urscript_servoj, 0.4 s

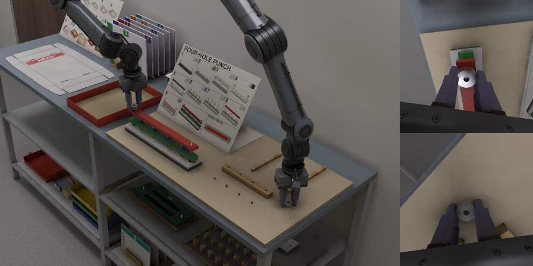R joints -4 59 -60 52 -22 4 15, 127 -605 32, 0 0 -100, -85 53 0, 27. L joints -18 33 -77 106 29 -68 -55, 29 91 130, 0 0 -100, 96 -28 0, 27. Torso joints 735. Base. Camera -1023 -1422 1145, 58 62 -53, 74 -67 2
servoj([-0.0622, 1.0289, -1.0542, 0.9125, -0.3758, 0.0666, 0.2576]) # right
rq_move(181) # right
servoj([-0.3141, 0.5695, -1.3367, 1.8518, 0.5140, -1.1841, -0.9651]) # left
rq_move(181) # left
set_torso([0.735])
set_base([0.000, 0.000, 0.0000])

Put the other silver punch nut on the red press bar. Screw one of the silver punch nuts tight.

servoj([-0.1085, 1.0986, -1.0326, 1.0406, -0.3665, 0.0223, 0.3001]) # right
rq_move(255) # right
rq_move(254) # left
set_base([0.000, 0.000, 0.0005])
